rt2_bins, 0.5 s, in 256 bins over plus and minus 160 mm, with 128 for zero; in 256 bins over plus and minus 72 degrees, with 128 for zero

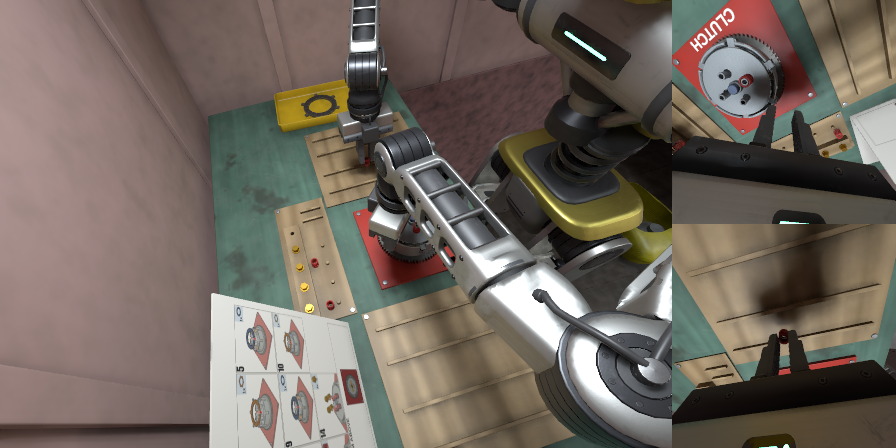R 341 -203 59, 0 5 -100, -100 0 0, 14. L 371 48 98, 0 -1 -100, 70 72 -1, 24. Base. Camera 505 312 599, -7 -54 -84, -96 26 -9

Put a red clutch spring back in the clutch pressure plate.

0 114 213 158 138 128 128 238 150 136 124 128 128 164 200 128 128 128
